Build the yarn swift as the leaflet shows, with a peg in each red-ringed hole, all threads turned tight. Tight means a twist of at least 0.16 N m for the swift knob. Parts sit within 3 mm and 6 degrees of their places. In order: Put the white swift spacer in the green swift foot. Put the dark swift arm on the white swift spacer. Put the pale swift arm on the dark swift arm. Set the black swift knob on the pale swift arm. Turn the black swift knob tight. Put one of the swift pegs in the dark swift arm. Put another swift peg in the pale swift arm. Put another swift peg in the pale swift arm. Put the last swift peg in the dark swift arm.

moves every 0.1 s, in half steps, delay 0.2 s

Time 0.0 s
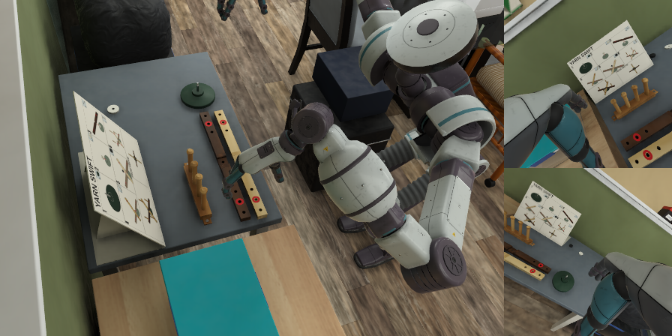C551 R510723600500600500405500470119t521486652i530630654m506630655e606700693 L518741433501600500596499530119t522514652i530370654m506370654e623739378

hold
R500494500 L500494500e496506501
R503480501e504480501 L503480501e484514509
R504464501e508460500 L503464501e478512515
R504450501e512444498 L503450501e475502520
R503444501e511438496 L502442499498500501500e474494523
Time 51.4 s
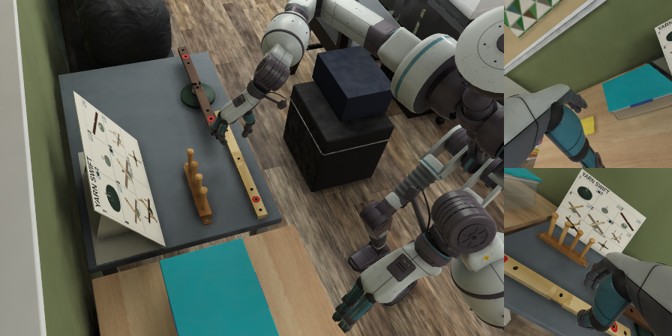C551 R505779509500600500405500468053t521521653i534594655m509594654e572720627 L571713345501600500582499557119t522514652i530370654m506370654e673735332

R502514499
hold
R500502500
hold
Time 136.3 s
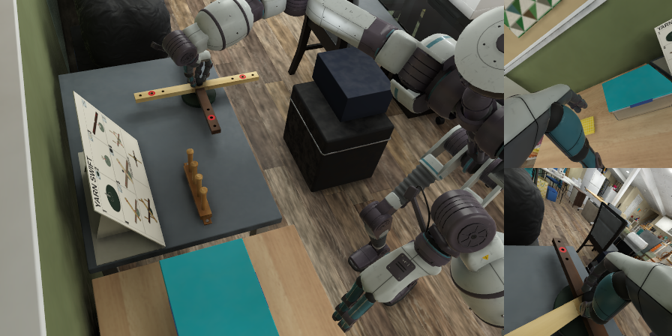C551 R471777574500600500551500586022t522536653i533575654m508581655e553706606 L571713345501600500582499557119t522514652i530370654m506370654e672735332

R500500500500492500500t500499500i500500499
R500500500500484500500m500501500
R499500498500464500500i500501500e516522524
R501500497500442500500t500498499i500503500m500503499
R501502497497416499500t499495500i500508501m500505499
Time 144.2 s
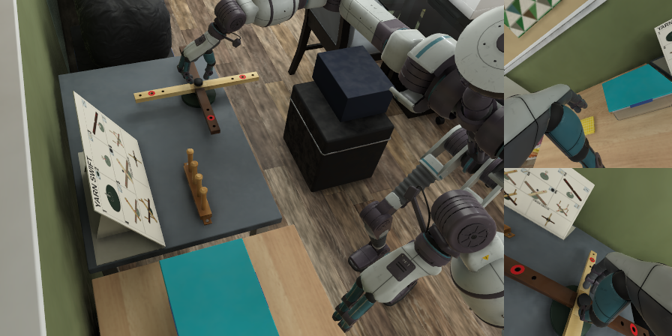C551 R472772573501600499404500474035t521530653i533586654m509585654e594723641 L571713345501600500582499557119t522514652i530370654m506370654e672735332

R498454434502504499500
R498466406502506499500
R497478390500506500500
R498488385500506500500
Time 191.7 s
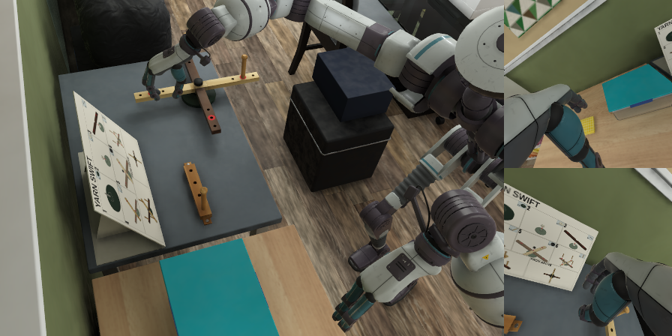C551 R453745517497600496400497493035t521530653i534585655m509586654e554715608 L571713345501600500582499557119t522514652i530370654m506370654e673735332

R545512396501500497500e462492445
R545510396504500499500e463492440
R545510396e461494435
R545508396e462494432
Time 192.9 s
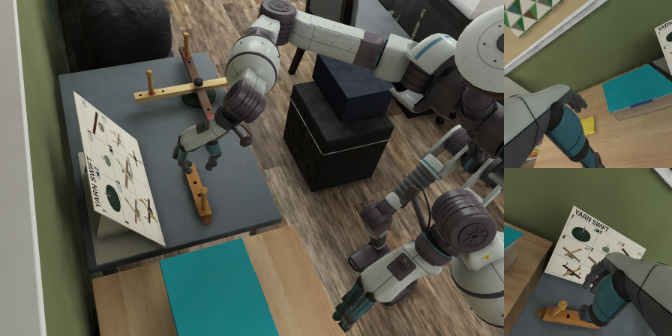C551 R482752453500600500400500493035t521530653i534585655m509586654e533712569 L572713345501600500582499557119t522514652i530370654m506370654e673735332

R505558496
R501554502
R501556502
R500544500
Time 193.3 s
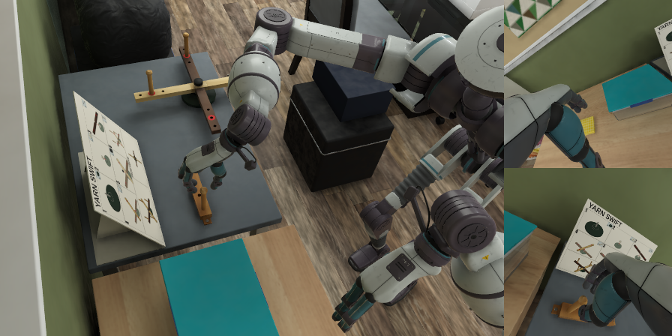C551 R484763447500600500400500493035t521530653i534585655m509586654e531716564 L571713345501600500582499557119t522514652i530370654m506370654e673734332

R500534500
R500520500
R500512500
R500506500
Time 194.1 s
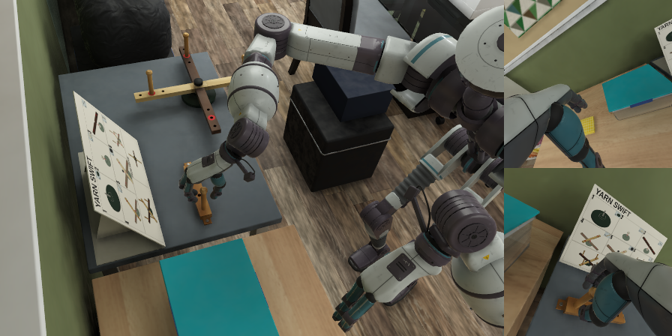C551 R484774447501600500400501493035t521530653i534585655m509586654e531721564 L571713345501600500582499557119t522514652i530370654m506370654e673735332

hold
Rt500504500i500497500m500497500
Rt500505500i500495500m500495500
Rt500505500i500495500m500495500
Rt500504500i500495500m500495500
Rt500504500i500495500m500495500
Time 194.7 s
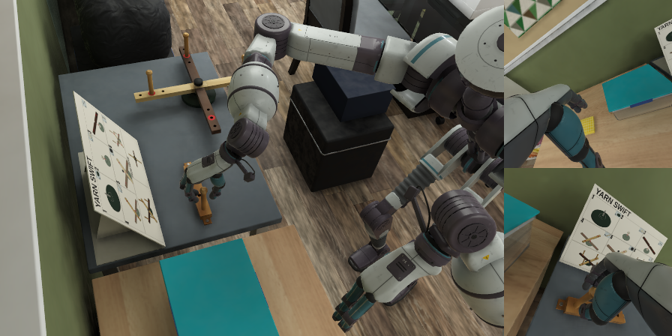C551 R484774447501600500400501493028t522534653i534582655m509582654e531721564 L571713345501600500582499557119t522514652i530370654m506370654e673735332

Rt500504500i500495500m500495500
Rt500504500i500495500m500495500
Rt500505500i500495500m500495500
Rt500505500i500495500m500495500
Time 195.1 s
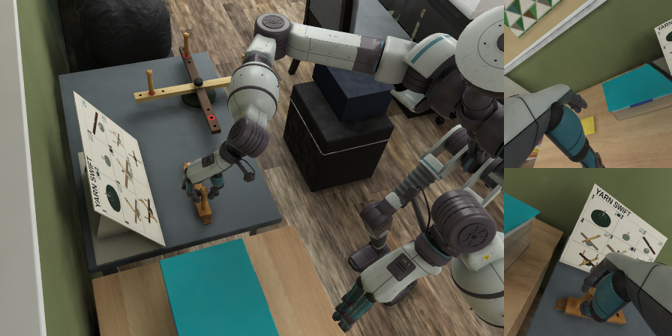C551 R484774447500600500400500493017t522539653i534576655m509576655e531721564 L571713345501600500582499557119t522514652i530370654m506370654e673735332

Rt499505500i500495500m500495500
Rt499500500m500495500
Rt500504499i500498499m500499499
Rt501510497i499497498m500498498
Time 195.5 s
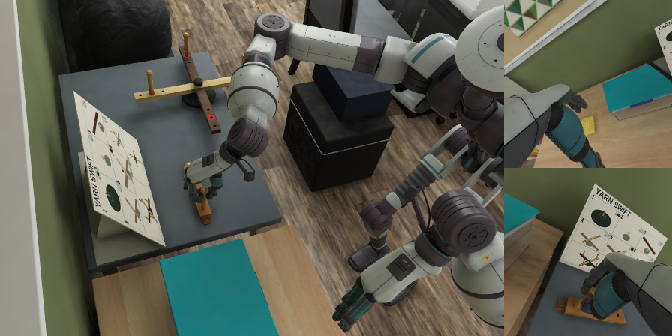C551 R484774447500600500400500493008t521543654i534570655m509570655e531721564 L571713345501600500582499557119t522514652i530370654m506370654e673735332

Rt501512496i499497498m500497497
R500496500i499496499
R500486500i499494499m500494498e499488498
R500476500e499482498
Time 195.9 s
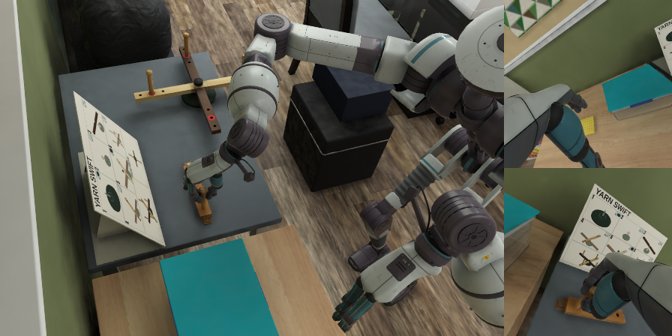C551 R484774447501600500400501493005t522545653i534570654m509571654e531721564 L571713345501600500582499557119t522514652i530370654m506370654e673735332

R500466500t501510497
R501456504
R500448513t501511497
R500448535
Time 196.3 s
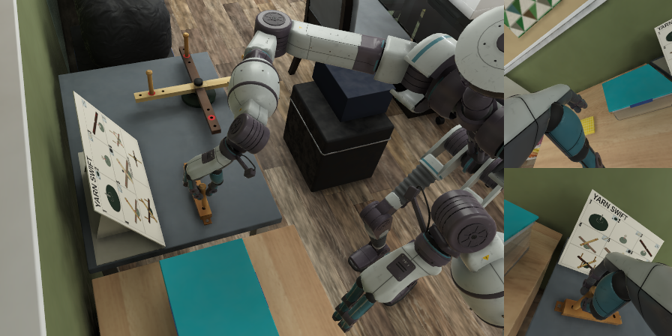C551 R484769447500600500400500493005t522544653i534569655m509570654e531718564 L571713345501600500582499557119t522514652i530370654m506370654e673735332

R501456565t501512497i498495498
R502470594m499494497e530486583
R503482610i499494497
R502486616t501512496i499493497
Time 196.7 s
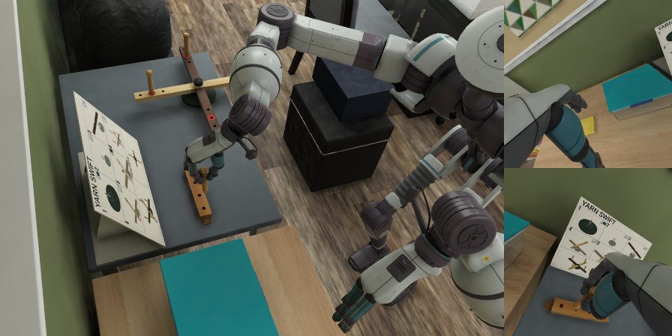C551 R485759456500600500400500493005t522545653i534570655m509570655e533716571 L571713345501600501582499557119t522514652i530370654m506370654e673735332

R502490616t501513495
R502488615t501513496m500494497
R502490616
R503490618
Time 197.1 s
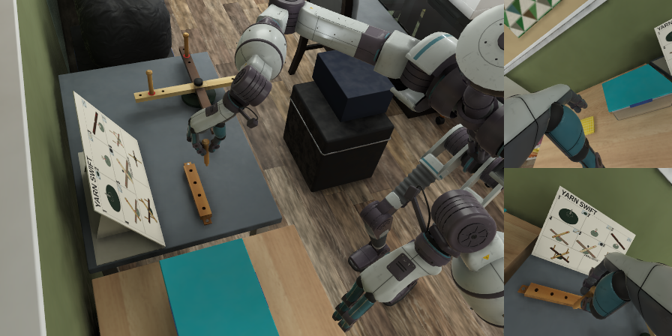C551 R485757480500600500400500493004t522545653i534569654m509570654e542715591 L571713345501600501582499557119t522514652i530370654m506370654e673734332

R503488618
R502488616
R501488617
R502490608
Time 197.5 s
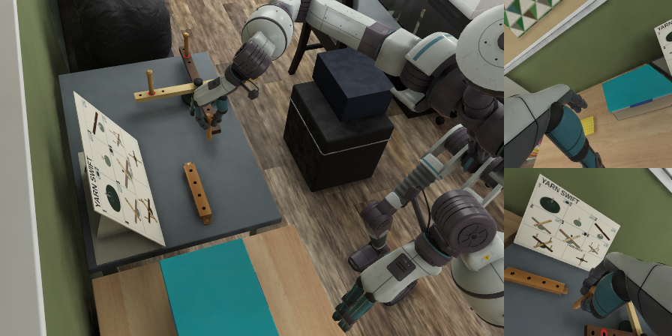C551 R485754504500600500400500493004t522545653i534569654m509570654e556717611 L571713345501600501582499557119t522514652i530370654m506370654e673734332

R503494597
R501502577e553510544
R501512558e542512533
R501518537e527508521
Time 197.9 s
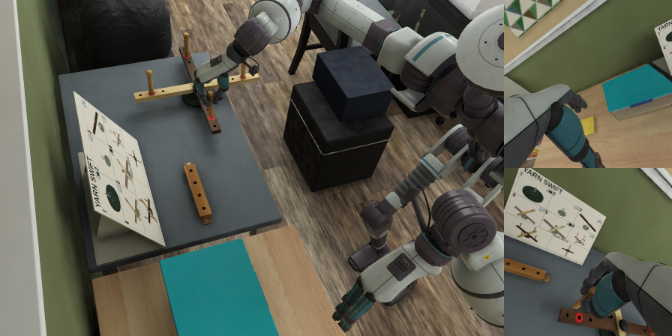C551 R486753526500600500400500493004t522545653i534569654m509570654e570717625 L572713345501600501582499557119t522514652i530370654m506370654e673734332

R500518521e517502516
R500518508e509502508
R499512503e503502501
R498506501e500500500
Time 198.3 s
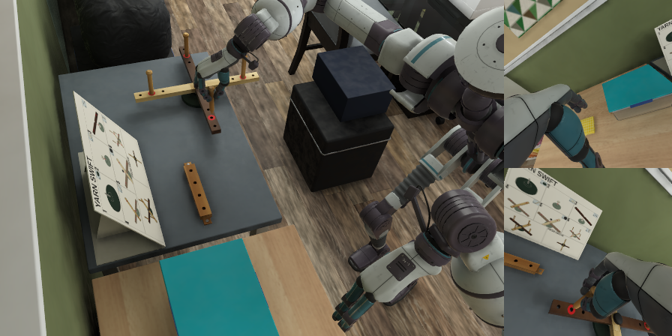C551 R486756533500600500400500493004t522545653i534569654m509570654e577719630 L571713345501600500582499557119t522514652i530370654m506370654e672735332

Re501500502
R500502500
hold
hold
hold
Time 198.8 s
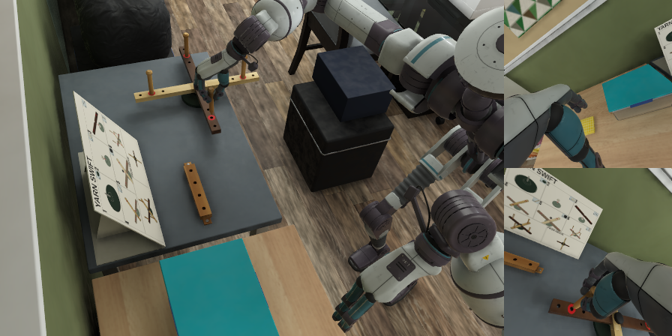C551 R486758533500600500400500493004t522545653i534569654m509570654e577719631 L571713345501600500582499557119t522514652i530370654m506370654e672735332

R499502498
R500506500
R500510500
R500510500
R502510499
R502512499
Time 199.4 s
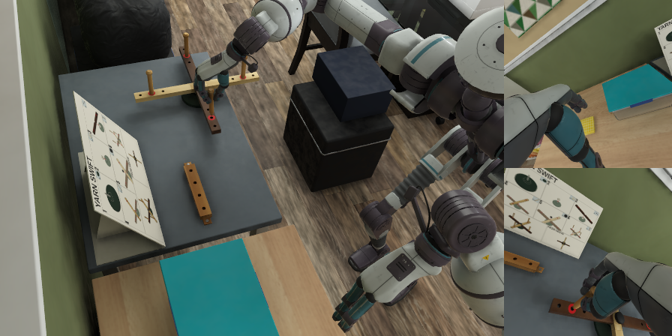C551 R486759533500600500400500493004t522545653i534569654m509570654e577719631 L571713345501600500582499557119t522514652i530370654m506370654e672735332

R500512500
R500510500
R500510500
R500510500
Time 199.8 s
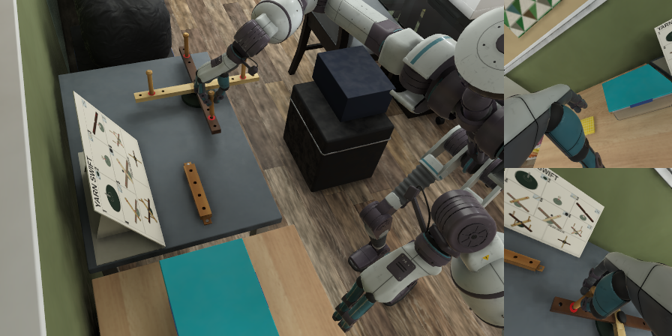C551 R486761533500600500400500493004t522545653i534569654m509570654e577719631 L571713345501600500582499557119t522514652i530370654m506370654e672735332

R500510500
R500510500
R500512500
R500512500
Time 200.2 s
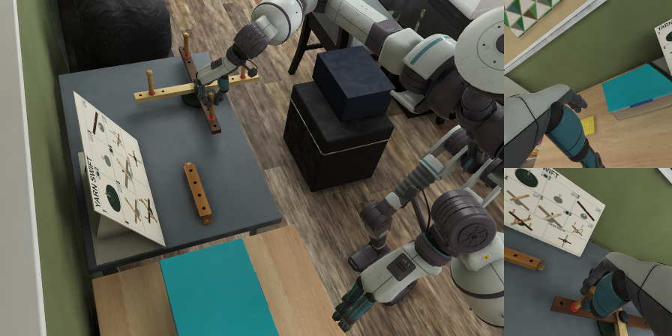C551 R486763533500600500400500493004t522545653i534569654m509570654e578719631 L571713345501600500582499557119t522514652i530370654m506370654e672735332

R500508500
hold
hold
Rt500510497i499495499m500495498
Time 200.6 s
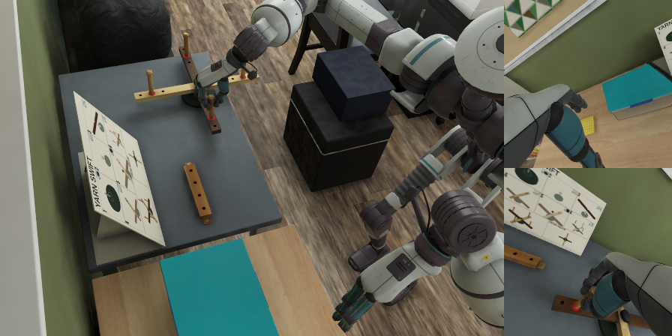C551 R486765533500600500400500493004t522545653i534569654m509570654e578719631 L571713345501600500582499557119t522514652i530370654m506370654e672735332

Rt500503499i500498499m500498499
Rt500499500i500500499m500501500
Ri500501500
Rm500501500
Rt500499500i499501500m500501500
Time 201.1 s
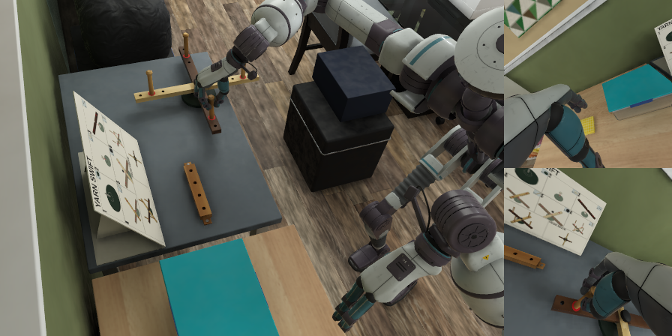C551 R486765533500600500400500493006t522544653i535570654m509571654e578719631 L571713345501600500582499557119t522514652i530370654m506370654e672735332

Rt500497500i499503500m500503500
Rt500493500i500508500m500508500
Rt500490500i500512500m500511500
Rt500489500i500512500m500511500
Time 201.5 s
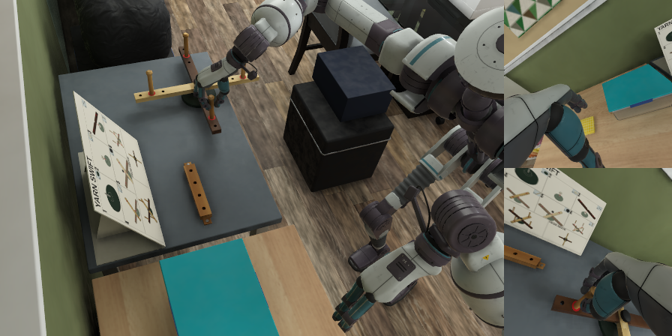C551 R486765533500600500400500493010t522542653i534572654m509573654e578719631 L571713345501600500582499557119t522514652i530370654m506370654e672735332

Rt499493500i500507500
Rm500503500
hold
hold
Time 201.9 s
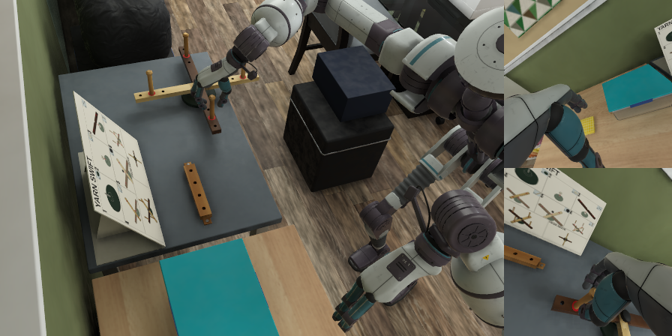C551 R486765533500600500400500493034t522531653i534585655m509585654e578719631 L571713345501600500582499557119t522514652i530370654m506370654e672735332

hold
R500492500
R500482500
R500468500
R500456500
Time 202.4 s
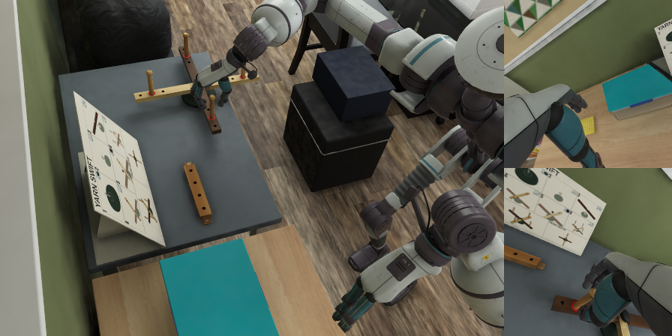C551 R486764533500600500400500493036t521530653i534586655m509586654e578719631 L571713345501600500582499557119t522514652i530370654m506370654e672735332

R500440500
R503428501
R526428509
R553436517e524504518 Le500498500
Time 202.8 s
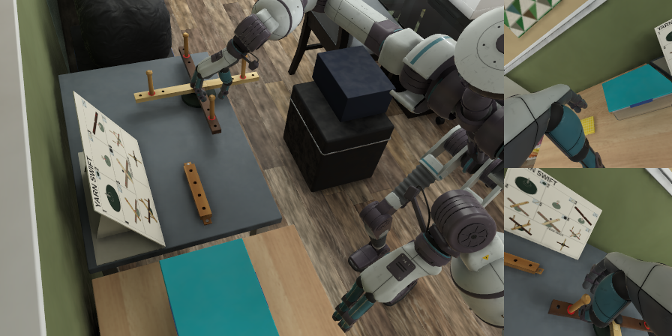C551 R486754533500600500400500493036t521530653i534586655m509586654e577719631 L571713345501600500582499557119t522514652i530370654m506370654e672735332

R577440526e540506527
R587442530e547508531
R582450529e542510529
R570460522
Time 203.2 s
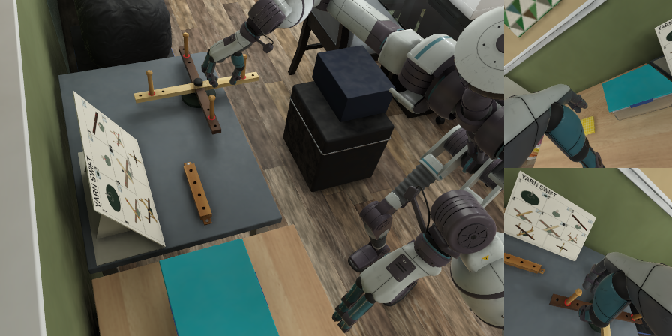C551 R497741537499600500400499493036t521530653i534586655m509586654e581719633 L571713345501600501582499557119t522514652i530370654m506370654e673735332

R551472516
R533482511
R516490505
R505496503499500498500
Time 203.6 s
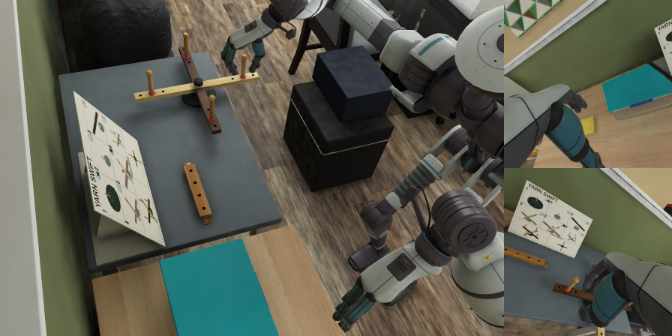C551 R510733542499600500400499493036t521530653i534586655m509586654e589721638 L572713345501600501582499557119t522514652i530370654m506370654e673735332

R500500500
hold
hold
hold
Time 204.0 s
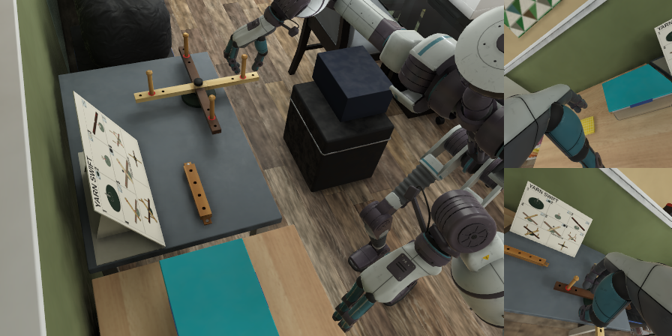C551 R512732542500600500400500493036t521530653i534586655m509586654e590721639 L571713345501600500582499557119t522514652i530370654m506370654e673735332

hold
hold
hold
hold
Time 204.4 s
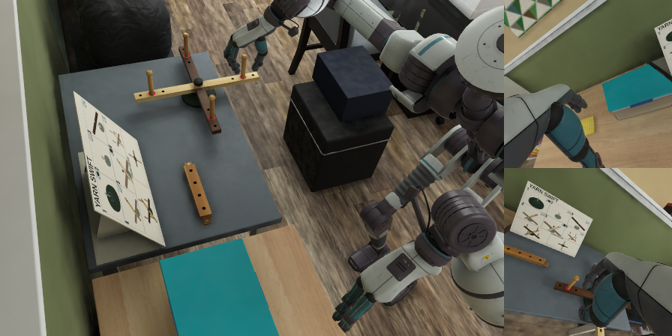C551 R512732542500600500400500493036t521530653i534586655m509586654e590721639 L571713345501600500582499557119t522514652i530370654m506370654e673735332

hold
hold
hold
hold
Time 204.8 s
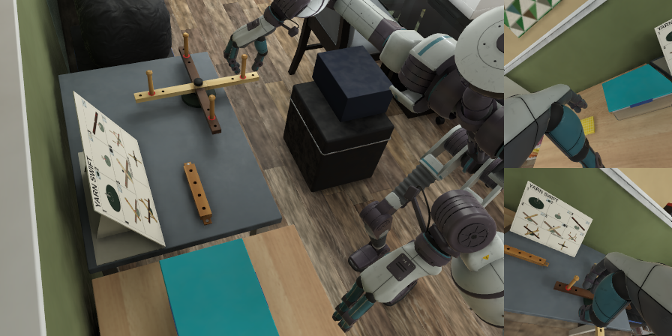C551 R512732542500600500400500493036t521530653i534586655m509586654e590721639 L571713345501600500582499557119t522514652i530370654m506370654e673735332

done
